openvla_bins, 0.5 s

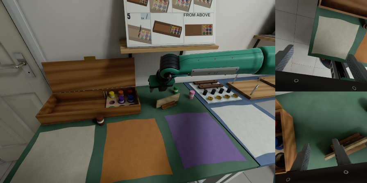R 101 -10 601, -8 40 91, 99 -10 13, 46. L -425 -69 270, 0 81 59, 98 -12 17, 110. Base. Head -12 36. Camera 462, 0 -81 -59

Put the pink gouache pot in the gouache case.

207 121 138 128 128 128 106 128 128 128 128 128 128 255 128 128 128 128 128
